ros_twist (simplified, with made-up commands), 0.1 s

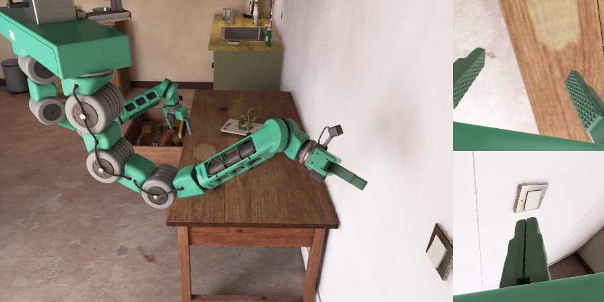R 373 -843 1243, 25 -93 -26, -80 -35 48, 0. L 575 252 906, 32 12 -94, 35 -94 0, 104. Base. Camera -349 -1204 1753, 56 67 -49, 77 -63 1

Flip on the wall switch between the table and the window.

right_twist: {linear: {x: 0.000, y: 0.000, z: 0.000}, angular: {x: 0.00, y: 0.00, z: 0.00}}
right_gripper: {position: 0.000}
left_twist: {linear: {x: 0.000, y: 0.000, z: 0.000}, angular: {x: 0.00, y: 0.00, z: 0.00}}
left_gripper: {position: 0.104}
cmd_vel: {linear: {x: 0.000, y: 0.000}, angular: {z: 0.00}}
